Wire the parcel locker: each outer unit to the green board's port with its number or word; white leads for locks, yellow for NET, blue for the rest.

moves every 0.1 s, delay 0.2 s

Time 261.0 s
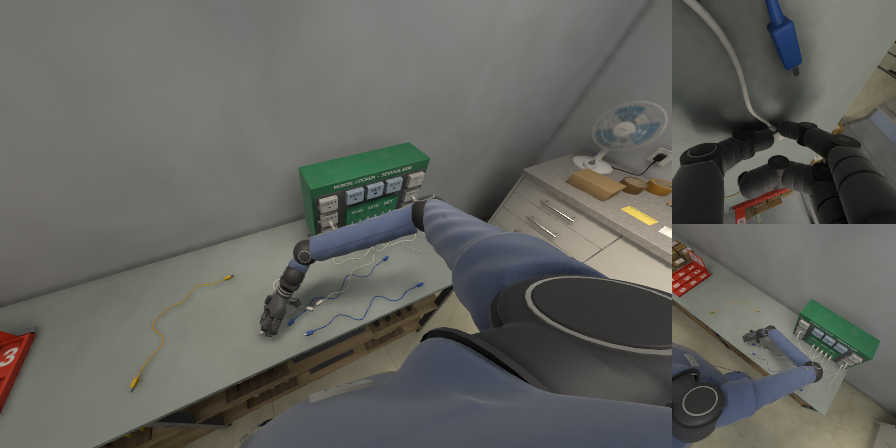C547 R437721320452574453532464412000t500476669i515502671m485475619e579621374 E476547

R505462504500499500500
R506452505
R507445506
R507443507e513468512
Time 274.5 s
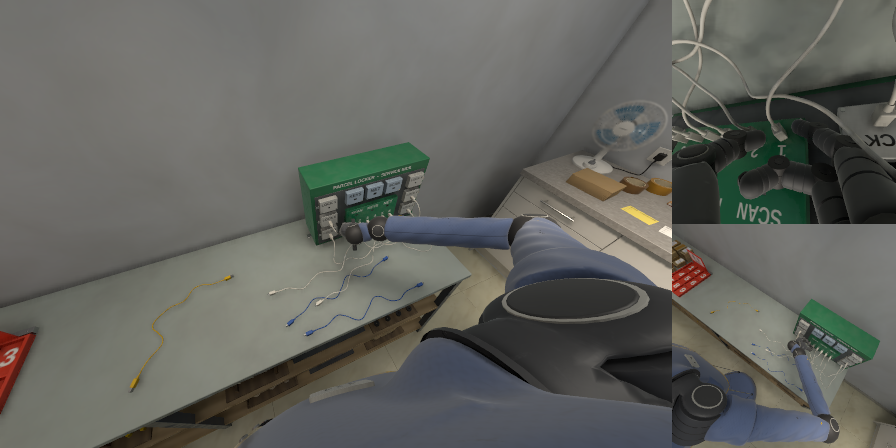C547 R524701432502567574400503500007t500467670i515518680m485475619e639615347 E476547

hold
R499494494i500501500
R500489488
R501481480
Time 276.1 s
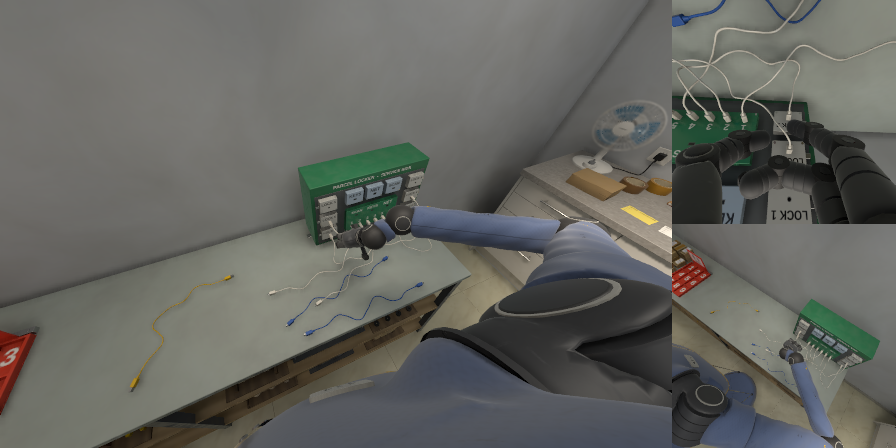C547 R510679395467576556411495454000t500471670i515513678m485475619e653608338 E476547

R460510478494481502500
R459510479495481503500
R459511481495481503500
R459512481494481502500
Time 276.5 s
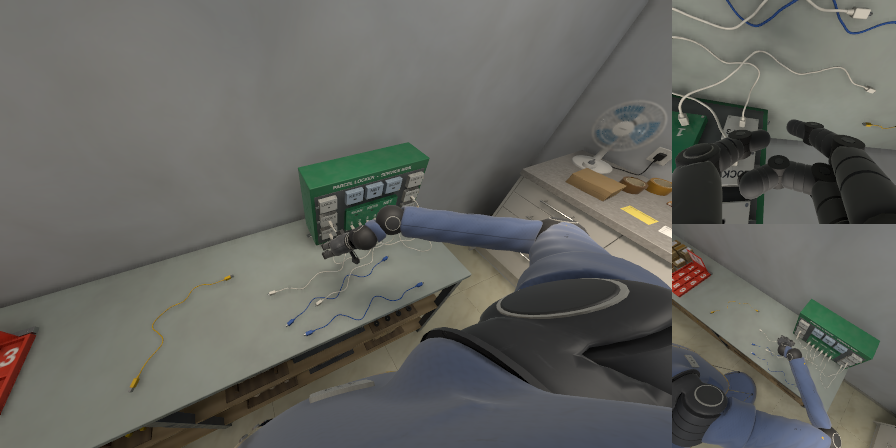C547 R495682386453578542425490435000t500471670i515513678m485475619e648612340 E476547

R459513481494481502500
R459513481494481502500
R459513481494481502500
R459513482495481502500
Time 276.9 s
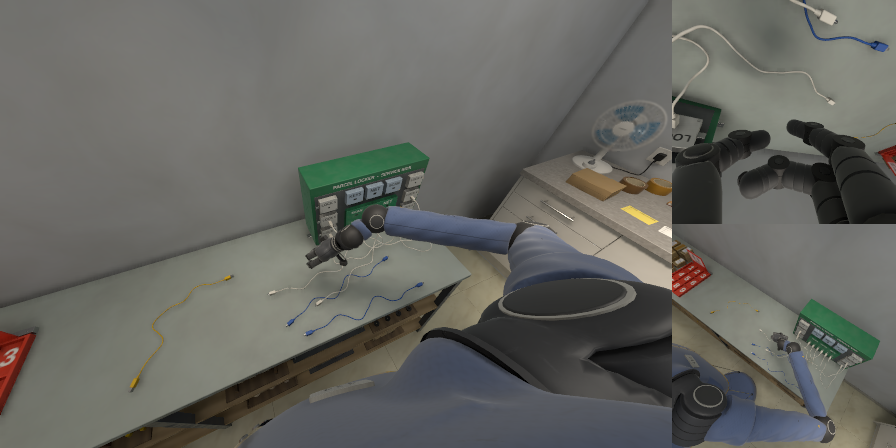C547 R476689377441579518449481416000t500471670i515513678m485475619e635622346 E476547

R460515482495481502500
R460516482495481502500
R461518483494482502500e459513516
R462521483495483502500
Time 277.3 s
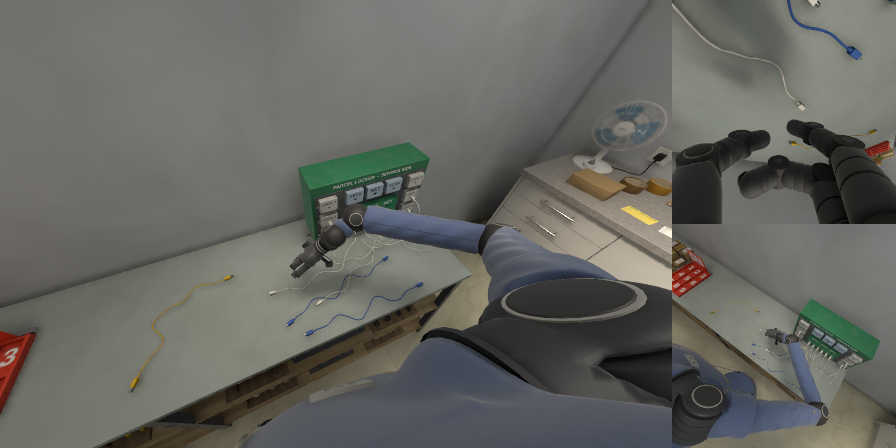C547 R459696369437577495474473407000t500471670i515513678m485475619e619629352 E476547

R465524484496484501500
R471525486497487501500
R478524490497491501500
R486520493
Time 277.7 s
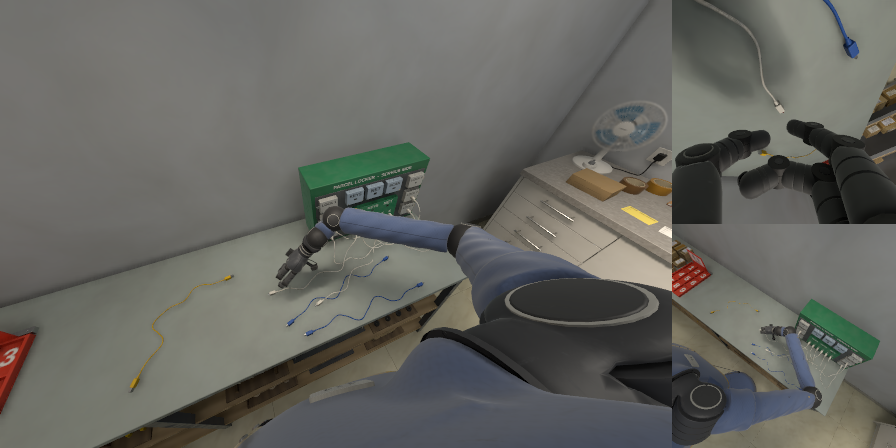C547 R446705363438575477495466406000t500471670i515513678m485475619e606634356 E476547

R492514496500498500500
R497507497
hold
hold
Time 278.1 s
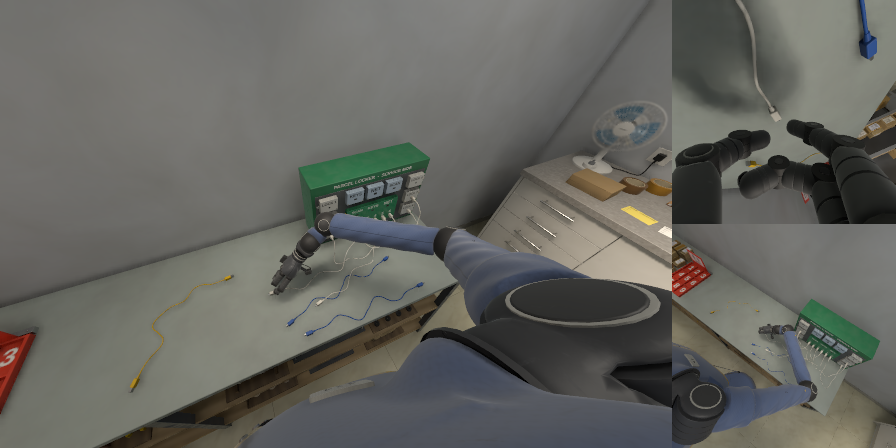C547 R441713361439574471501464407000t500471670i515513678m485475619e596638357 E476547

hold
R497503498
R495507496
R493512495
R493515495500499500500
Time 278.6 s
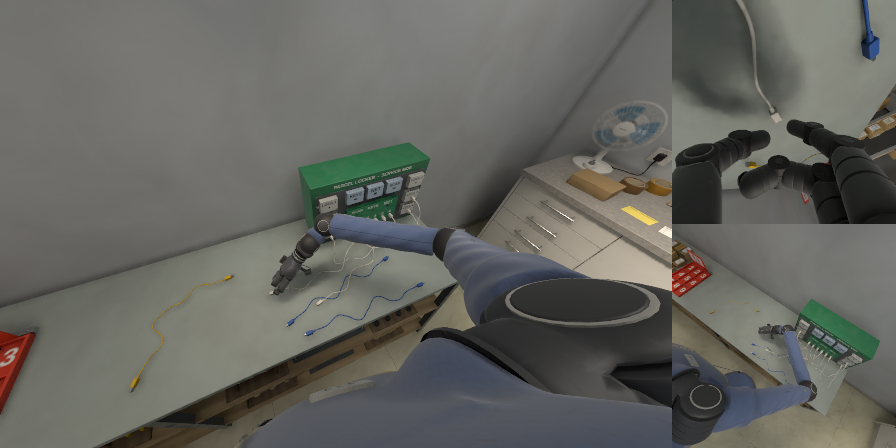C547 R440714360439574471501464407000t500471670i515513678m485475619e595639356 E476547

R496515496
R498512498
R500509499
R500505499
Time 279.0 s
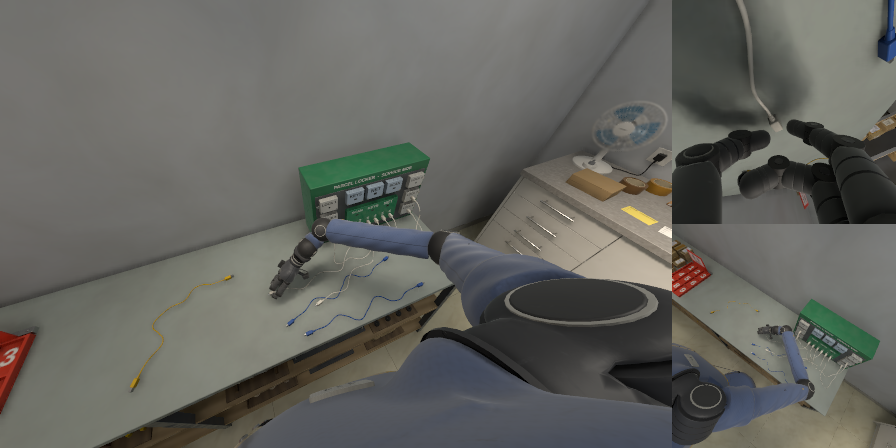C547 R438720359440574470502464407000t500471670i515513678m485475619e593641355 E476547

hold
R499499499
hold
hold
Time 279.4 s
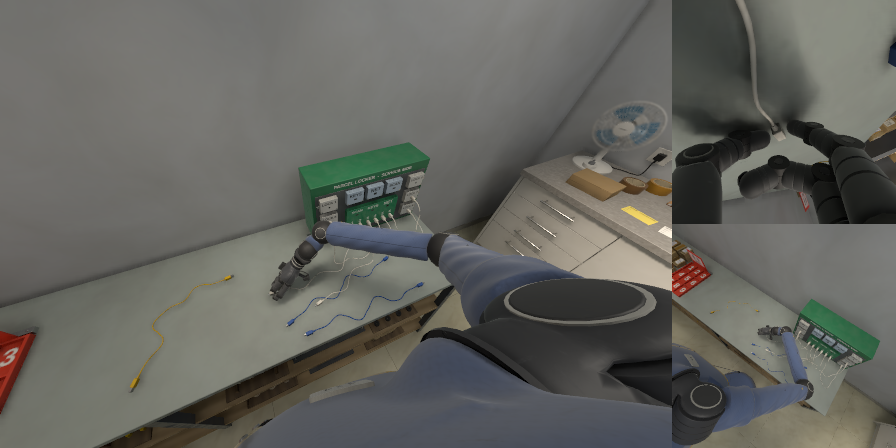C547 R438723359440574470502464407000t500471670i515513678m485475619e593642355 E476547

Rt500508500i500496499
Ri500481491
Ri500479490
Ri500479489
Rt500506496i500480488
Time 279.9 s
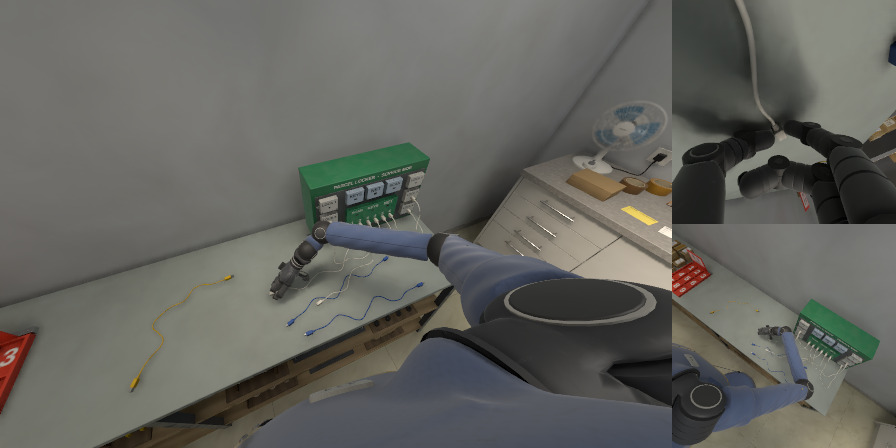C547 R438723359440574470502464407000t500477670i515505675m485475619e593642355 E476547

Rt500505496i500480488
hold
Rt500508495
Rt500512495
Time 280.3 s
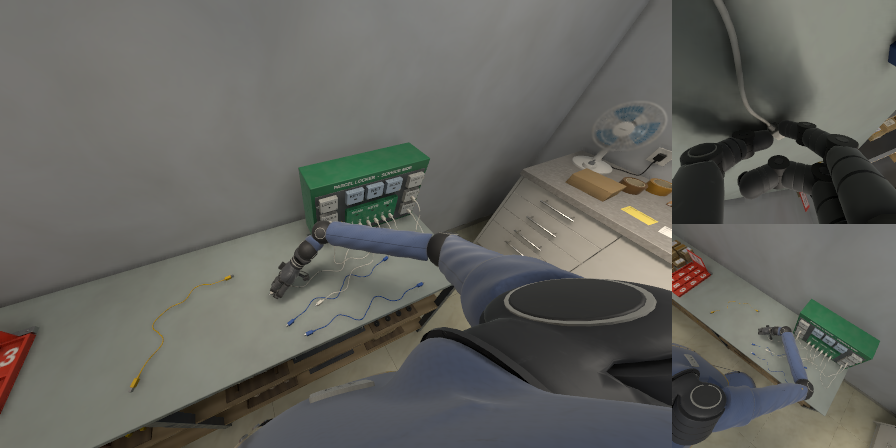C547 R438723359440574470502464407000t500475669i515501673m485475619e593642355 E476547

Rt500515494
hold
hold
R501494499
R502487499500501500500
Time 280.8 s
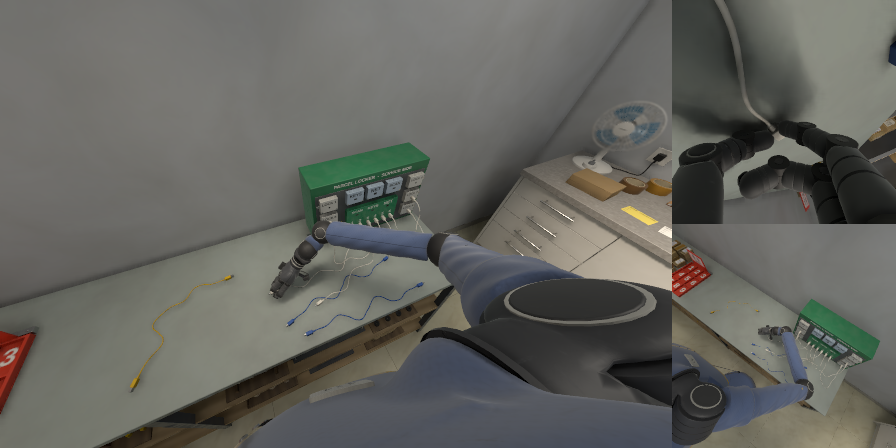C547 R438723359440574470502464407000t500476668i515501673m485475619e593642355 E476547

R505479502500503500500
R509473503500505500500
R514468506500508500500
R519467508499512500500
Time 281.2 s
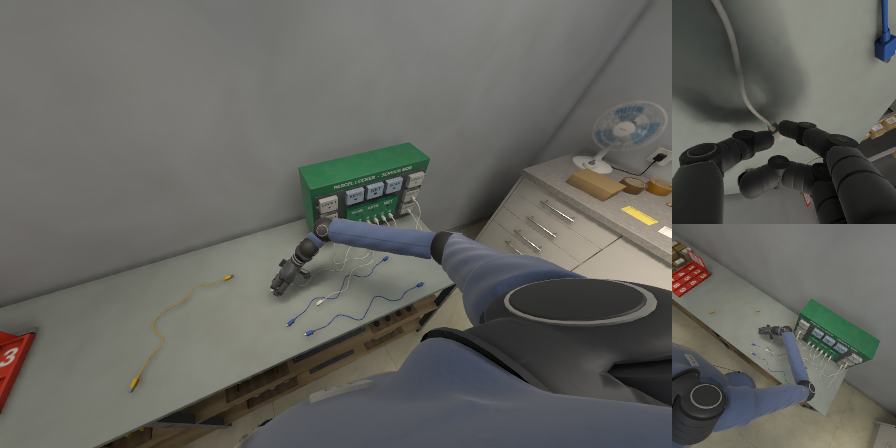C547 R440717360439574472499464407000t500476668i515502673m485475619e595641355 E476547

R522468510499515501500
R524471510499517501500
R526473511498518501500
R526473512498518501500
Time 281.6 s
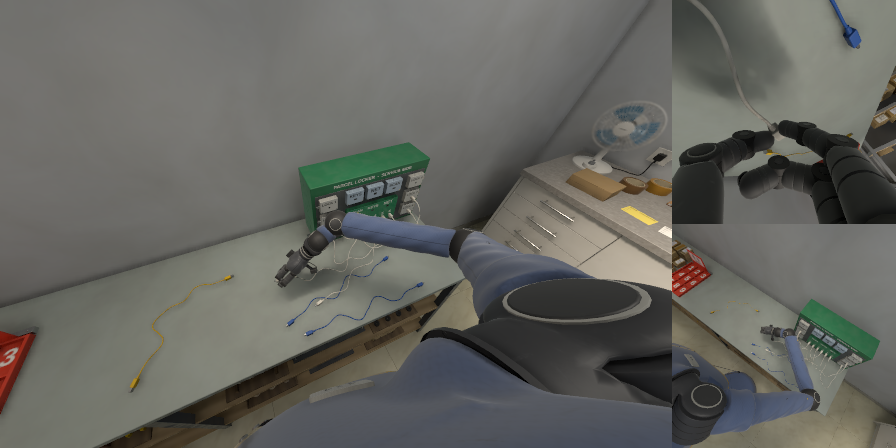C547 R449702365434574486479463409000t500477668i515502673m485475619e611635352 E476547

R526475512499518501500
R526476512499518501500
R527477512499519501500
R528477513499519501500
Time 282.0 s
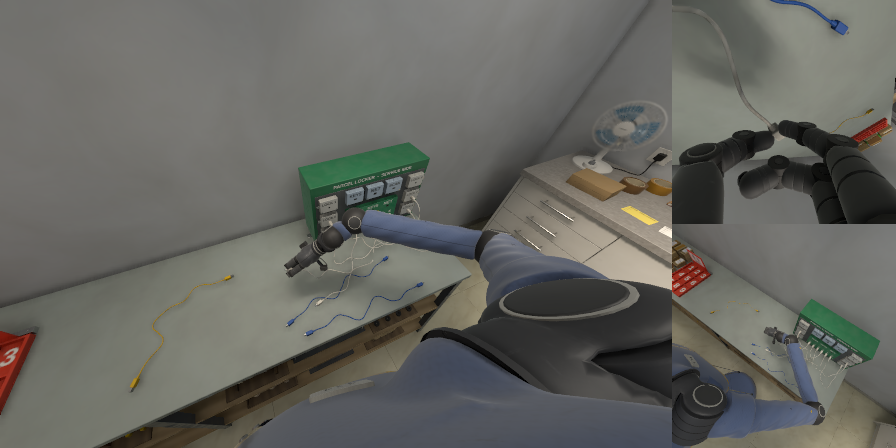C547 R460692371432573502456461419000t500477668i515502673m485475619e626630346 E476547

R528477513499518501500
R527477513499518501500e529480491
R527478513499518501500
R527477513499518501500
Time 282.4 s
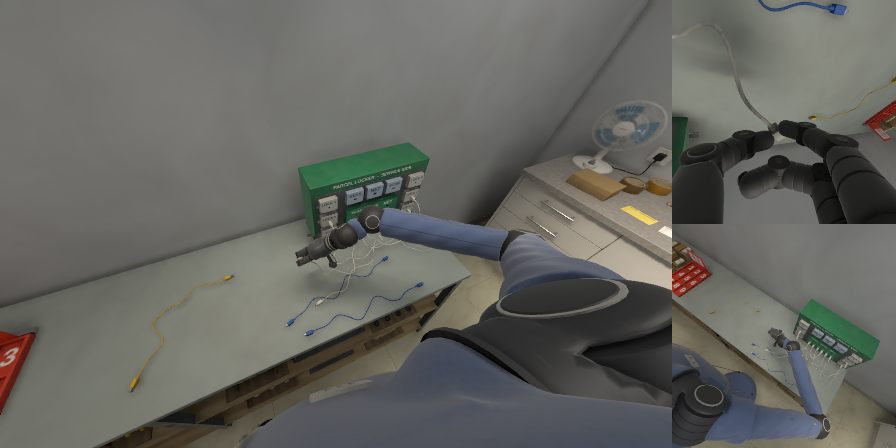C547 R472682378434572519436459435000t500477668i515502673m485475619e637624342 E476547

R527478513499518501500
R527478514499519501500
R527478515499519500500
R527477515500518500500
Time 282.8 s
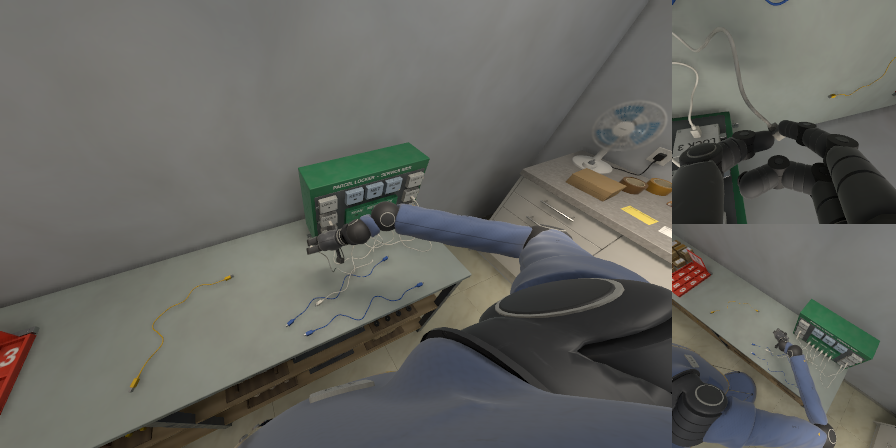C547 R484673385440572535422457455000t500477668i515502673m485475619e646616339 E476547

R526478516500518500500
R525479516499519500500
R523479519499519501500
R521481522499518501500
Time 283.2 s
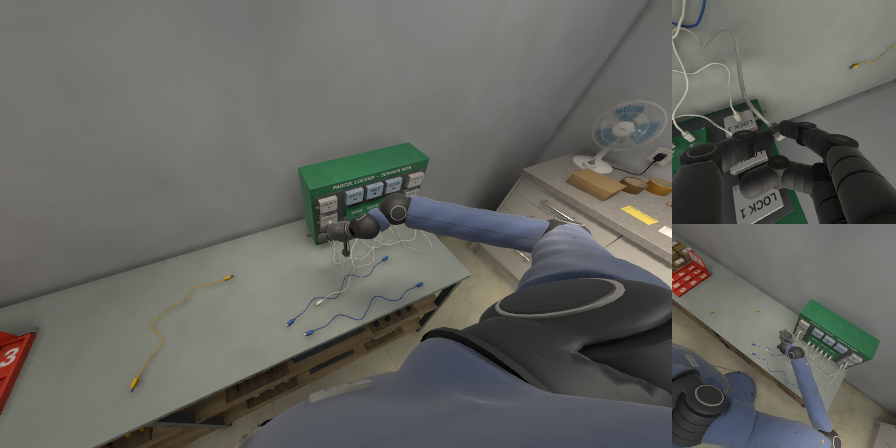C547 R495666391449572548414456475000t500477668i515502673m485475619e649611339 E476547

R514485527499516500500
R506489530499513499500
R498493531499509499500
R494496529500506499500
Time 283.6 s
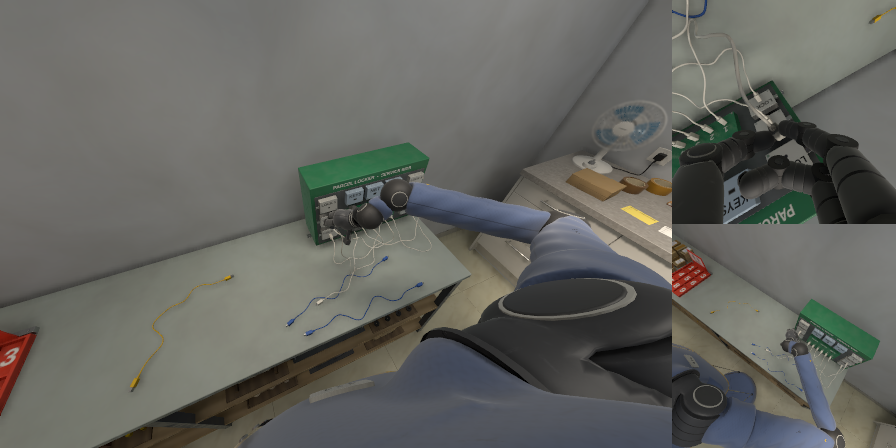C547 R503658404462572558411455499000t500477668i515502673m485475619e646608345 E476547

R493498521500504499500
R493499513
R496498506
hold
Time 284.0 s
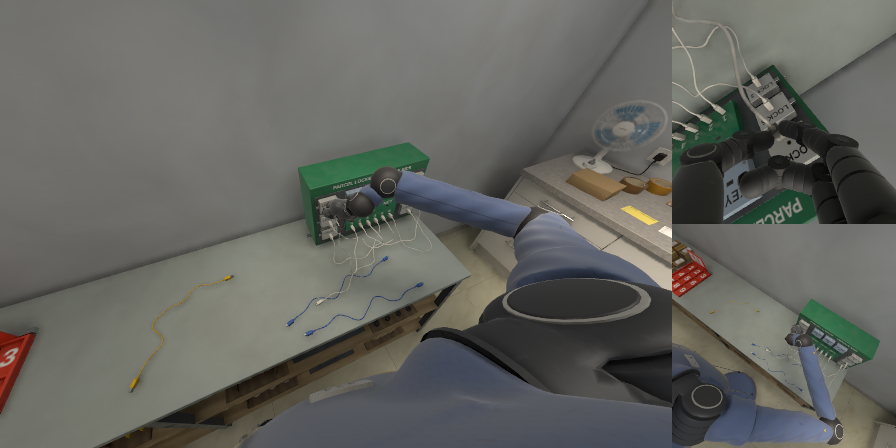C547 R501658414466573560411455505000t500477668i515502673m485475619e640610350 E476547

hold
hold
hold
hold
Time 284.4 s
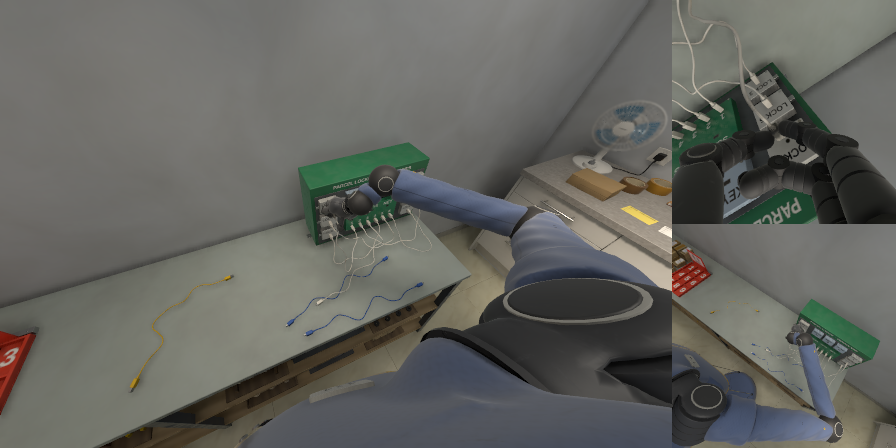C547 R501658415466573560411455504000t500477668i515502673m485475619e639611350 E476547

hold
R499498497
hold
hold
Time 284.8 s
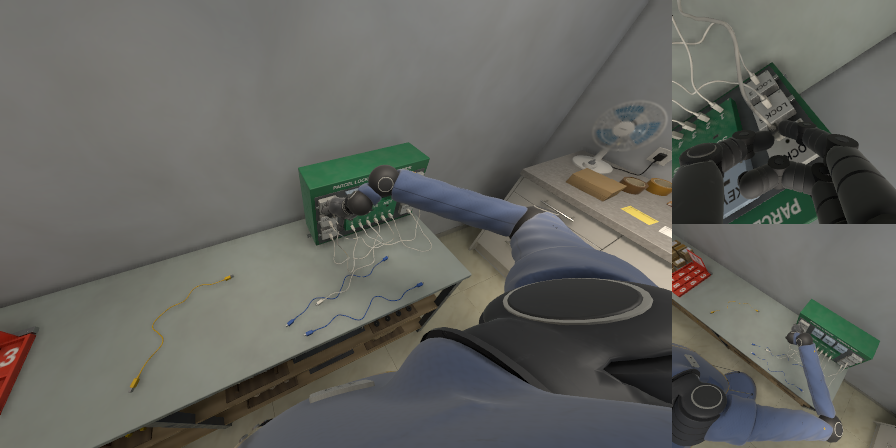C547 R501658415467573560411455504000t500477668i515502673m485475619e639611350 E476547

hold
R497498503500499500500e504496500
R496498507
R495498510
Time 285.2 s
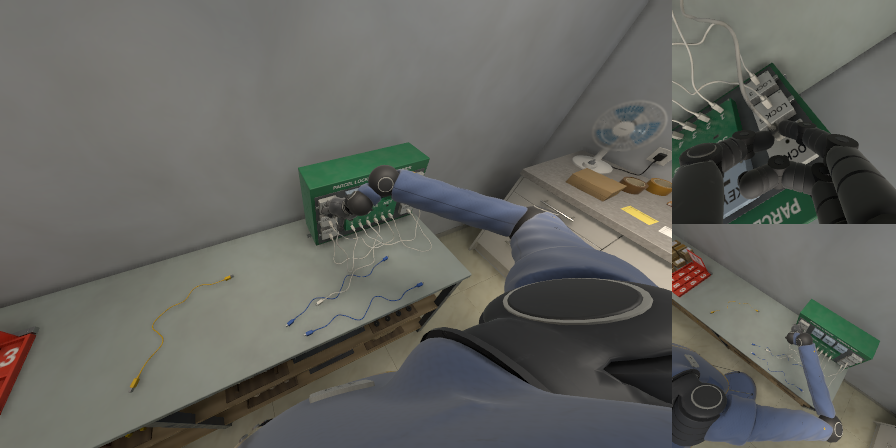C547 R501658415466573560411455504000t500477668i515502673m485475619e639610351 E476547

R495498510499499500500
R495498508
R497498506500500500500
R498499503
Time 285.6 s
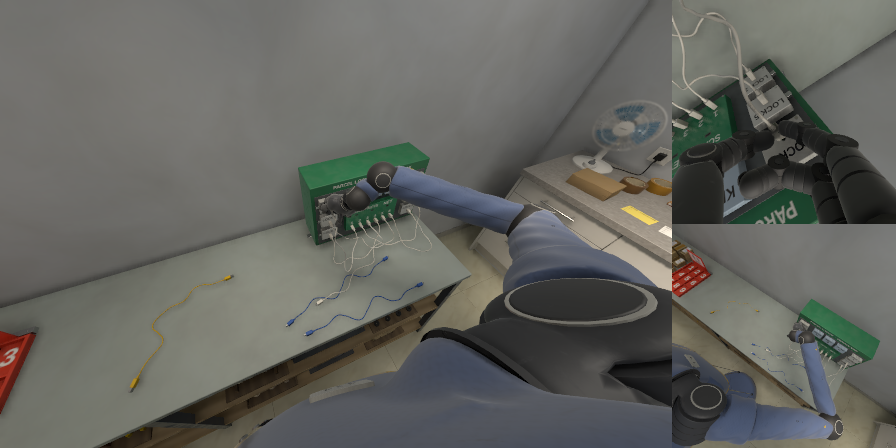C547 R499658419465573558411455503000t500477668i515502673m485475619e637610352 E476547

R498499502
hold
hold
hold
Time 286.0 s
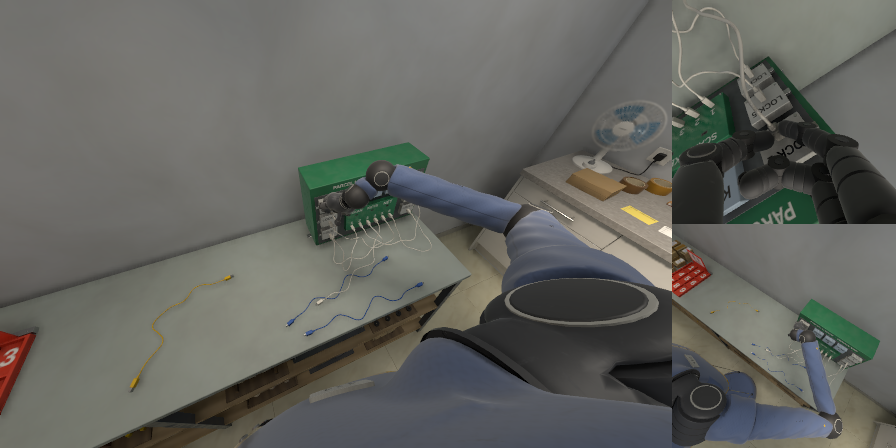C547 R498658421466573559411455504000t500477668i515502673m485475619e636611353 E476547

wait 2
Rt500516499
Rt500519498
hold
Ri500479488
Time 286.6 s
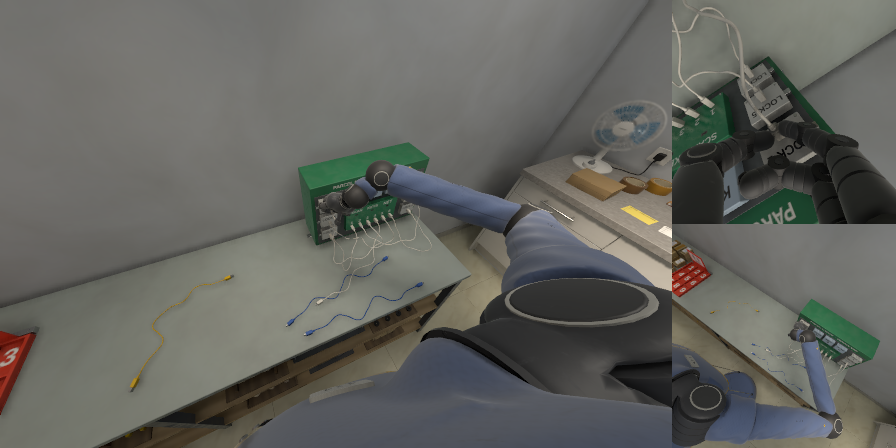C547 R498658421466573559411455504000t500478670i515502673m485475619e636611353 E476547

Ri500478487
hold
hold
hold
